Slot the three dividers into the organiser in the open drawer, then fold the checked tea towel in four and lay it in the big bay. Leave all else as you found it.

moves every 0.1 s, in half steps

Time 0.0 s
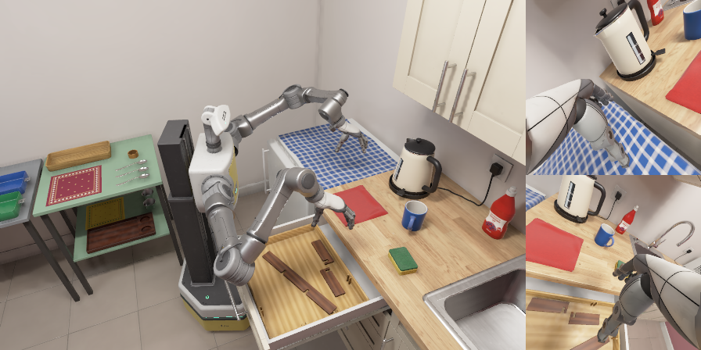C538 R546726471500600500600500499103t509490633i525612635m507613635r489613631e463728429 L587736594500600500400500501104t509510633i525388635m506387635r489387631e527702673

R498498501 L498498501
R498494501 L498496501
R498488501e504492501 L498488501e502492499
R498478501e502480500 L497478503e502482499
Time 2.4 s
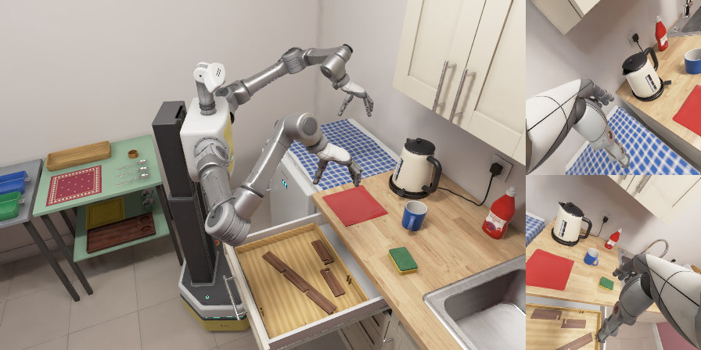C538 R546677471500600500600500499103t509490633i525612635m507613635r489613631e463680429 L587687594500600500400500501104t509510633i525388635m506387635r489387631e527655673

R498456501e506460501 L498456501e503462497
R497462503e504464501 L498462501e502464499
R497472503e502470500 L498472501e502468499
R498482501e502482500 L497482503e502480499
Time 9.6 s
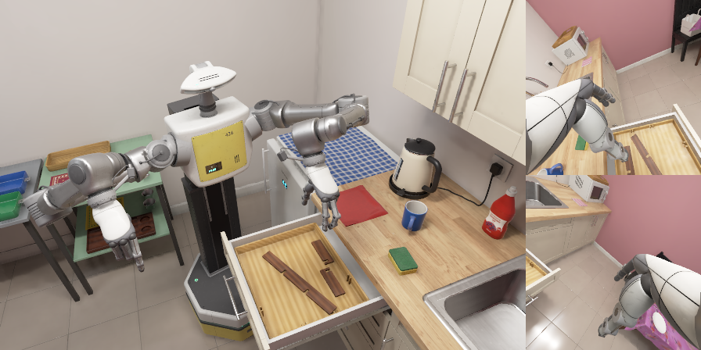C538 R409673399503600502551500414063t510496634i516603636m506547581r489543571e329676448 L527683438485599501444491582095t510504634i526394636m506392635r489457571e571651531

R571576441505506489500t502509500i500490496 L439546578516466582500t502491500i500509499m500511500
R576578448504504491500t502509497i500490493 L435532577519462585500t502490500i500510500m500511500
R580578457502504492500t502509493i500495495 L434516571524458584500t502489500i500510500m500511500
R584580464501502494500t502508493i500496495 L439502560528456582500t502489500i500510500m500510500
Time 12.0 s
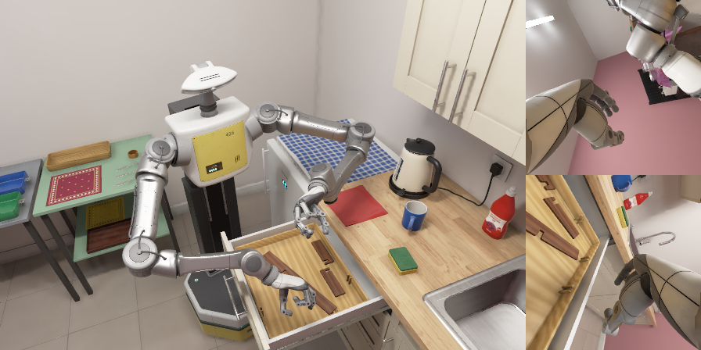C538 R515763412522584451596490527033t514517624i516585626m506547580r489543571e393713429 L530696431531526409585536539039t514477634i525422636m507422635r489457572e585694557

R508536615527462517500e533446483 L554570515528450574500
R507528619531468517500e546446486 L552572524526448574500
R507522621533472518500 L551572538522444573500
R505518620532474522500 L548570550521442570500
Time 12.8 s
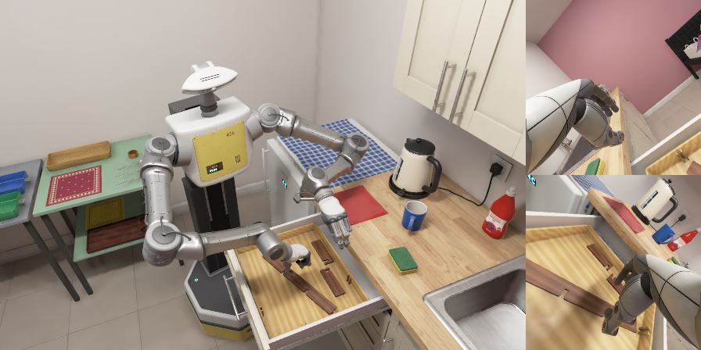C538 R516774462505600496581498559033t514517624i516585626m506547580r489543571e414696427 L551728450526584452474554580039t514477634i525422636m507422635r489457572e582713566

R491526529508496510500 L505512522503482513500
R493548511
R495554503
R498548501
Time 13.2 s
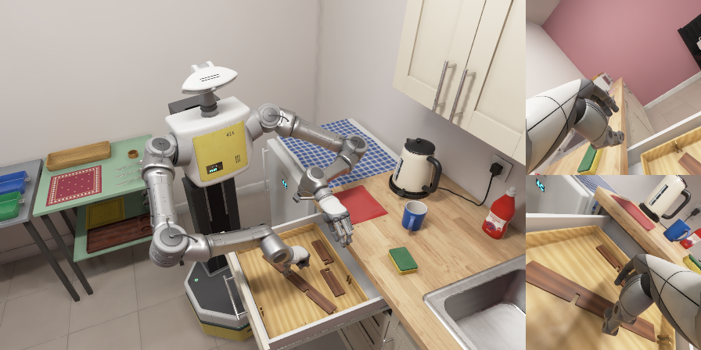C538 R515782466500600500580500560033t514517624i516585626m506547580r489543571e417701429 L552730453524586455464551578039t514477634i525422636m507422635r489457572e582715566

R498528501
hold
hold
hold
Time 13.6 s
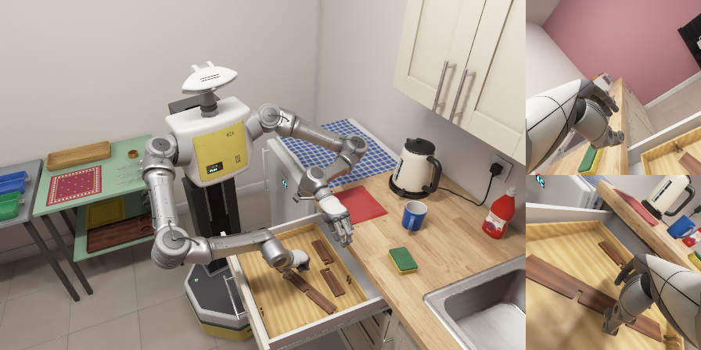C538 R515787466500600500580500560033t514517624i516585626m506547580r489543571e417704430 L552730453525586456464551578039t514477634i525422636m507422635r489457572e582715566

hold
hold
R498496501
R495496503 L496496501
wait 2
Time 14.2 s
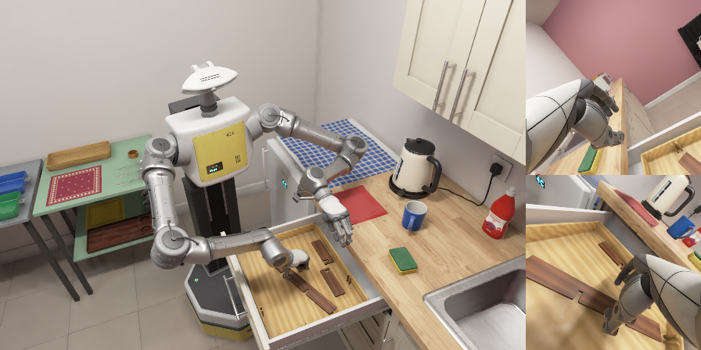C538 R515787466500600500580500560033t514517624i516585626m506547580r489543571e417704430 L552730453525586456464551578039t514477634i525422636m507422635r489457572e582715566

hold
R498500500
R498504500
R496514499
R496526499
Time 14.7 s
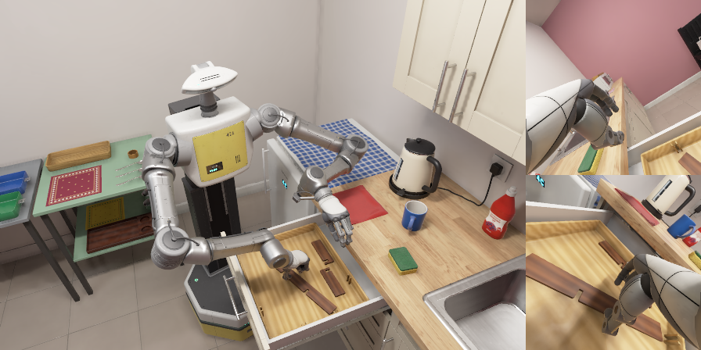C538 R515789465500600500580500560033t514517624i516585626m506547580r489543571e417705430 L551730453525586456464551578039t514477634i525422636m507422635r489457572e582715566

R496536501
R496538501e512518509
R498534501500500500500e510514509
R498526500
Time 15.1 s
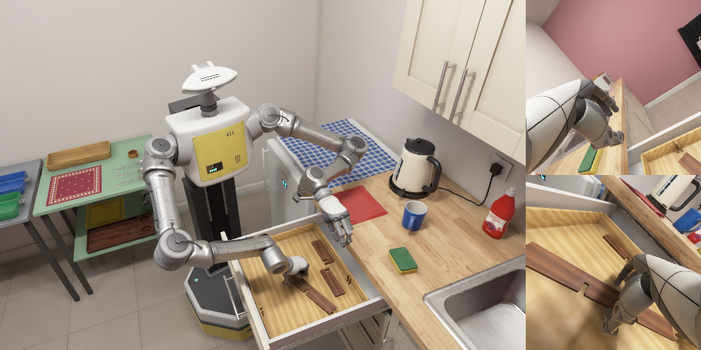C538 R515797465500600500580500560033t514517624i516585626m506547580r489543571e419709432 L551730453525586456464551578039t514477634i525422636m507422635r489457572e582715566

R498516501
R498508501
R496508501
hold
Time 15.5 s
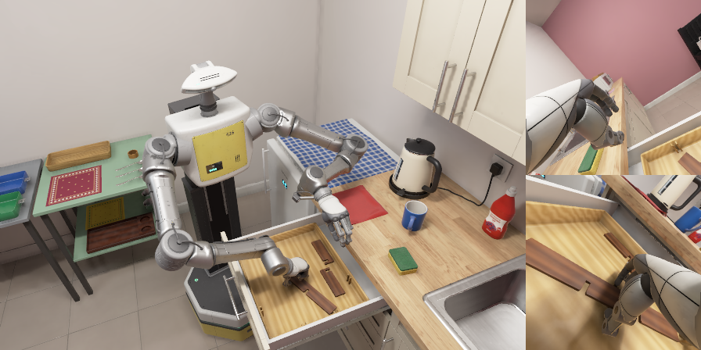C538 R515798466500600500580499561033t514516624i516584625m506547580r489543571e419710432 L551729453525586456464551578039t514477634i525422636m507422635r489457572e582715566

hold
Rt501504499i501497499
R496504499t501506499i501495499
hold
Ri500496500
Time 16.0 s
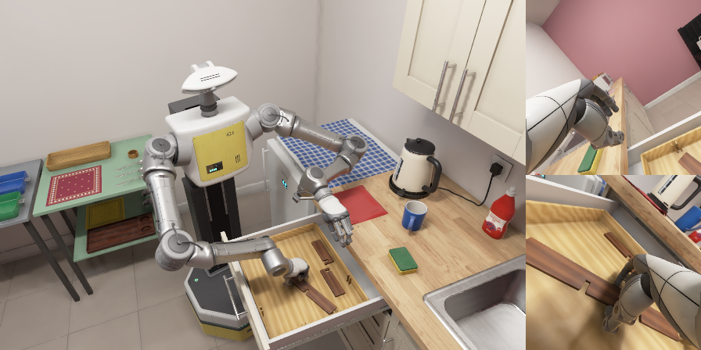C538 R515799465500600500580500561028t515520623i517581624m506547580r489543571e419710432 L551730453525586456464551578039t514477634i525422636m507422635r489457572e582715566

R496502501i500495500
Ri500495500
Rt500501500i500495500
Rt500499500i500499500
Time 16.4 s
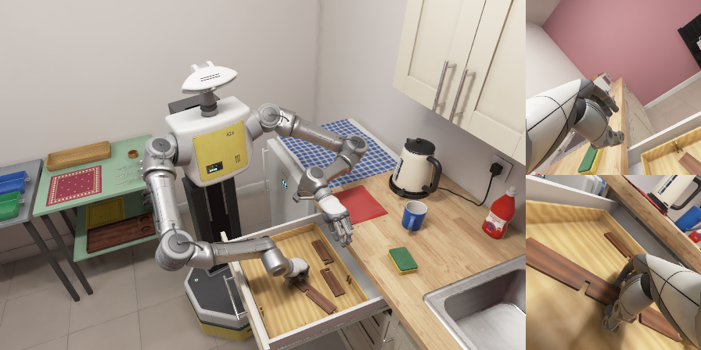C538 R515799465500600500580500561024t515522622i517578623m506547580r489543571e419710432 L551730453525586456464551578039t514477634i525422636m507422635r489457572e582715566

Rt500503499i500497499m500500499r500500499
Rt500507498i501494498m500500496r500500497
R496496501t500509499i501491498
R496490501t500508499m500500497r500500497
R498478501t500509499i501491498m500500497r500500497
